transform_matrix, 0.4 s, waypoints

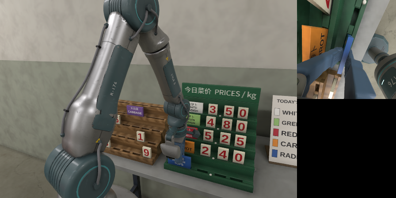R 429 -122 62, 7 -1 -100, -100 1 -7, 11. Base. Camera -222 -318 593, 84 42 -35, 42 -90 -6
matrix: -0.013 -0.998 0.068 0.429 -1.000 0.013 -0.008 -0.122 0.007 -0.068 -0.998 0.062; gripper: 0.011
base: 0.000 0.000 0.000

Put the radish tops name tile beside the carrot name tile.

matrix: -0.014 -0.998 0.065 0.429 -1.000 0.013 -0.009 -0.122 0.008 -0.065 -0.998 0.059; gripper: 0.000
